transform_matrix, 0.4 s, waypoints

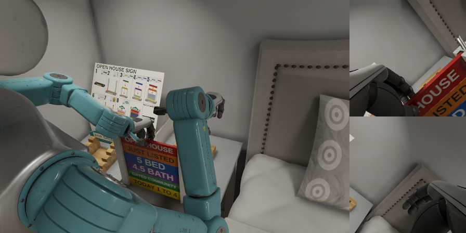R 476 -157 1181, 32 4 -95, 94 12 32, 49, tips 15 15 124, 24 78 125, 7 78 126. L 441 84 1025, 21 6 -98, -95 -23 -22, 7, tips 15 -36 125, 24 -58 125, 6 -58 126. Base. Camera -51 -478 1613, 63 55 -55, 63 -78 -6
right matrix: -0.129 0.938 0.322 0.476 0.992 0.123 0.038 -0.157 -0.004 0.324 -0.946 1.181; gripper: 0.049; thumb: 0.015 0.015 0.124; index: 0.024 0.078 0.125; middle: 0.007 0.078 0.126
left matrix: 0.237 -0.948 0.214 0.441 -0.971 -0.230 0.057 0.084 -0.005 -0.221 -0.975 1.025; gripper: 0.007; thumb: 0.015 -0.036 0.125; index: 0.024 -0.058 0.125; middle: 0.006 -0.058 0.126
base: 0.000 0.000 0.000

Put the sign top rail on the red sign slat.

right index: 0.023 0.079 0.125; middle: 0.007 0.079 0.126
left matrix: 0.237 -0.948 0.213 0.441 -0.971 -0.230 0.057 0.084 -0.005 -0.221 -0.975 1.025; gripper: 0.013; thumb: 0.015 -0.032 0.125; index: 0.024 -0.061 0.125; middle: 0.006 -0.061 0.125
